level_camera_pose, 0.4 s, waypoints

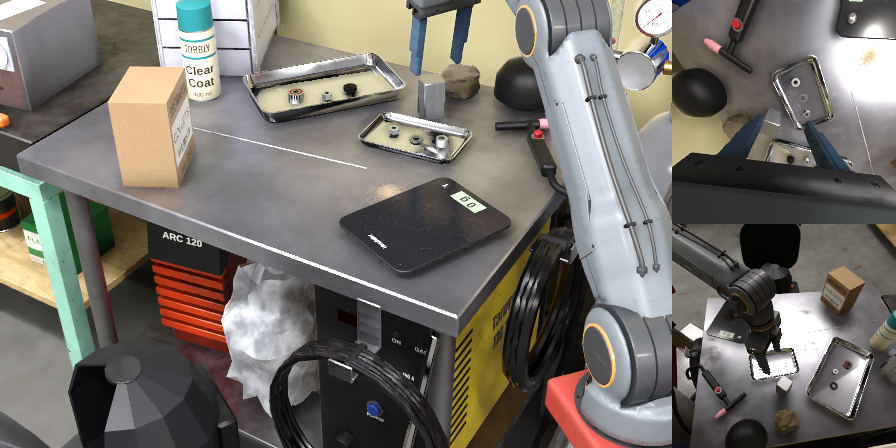R 163 765 1613, -7 98 16, -88 2 -48, 78. Camera 916, -2 57 82, 100 3 0
R541691653493598516412502452078

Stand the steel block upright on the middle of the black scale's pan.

R542700668495598520403500476078
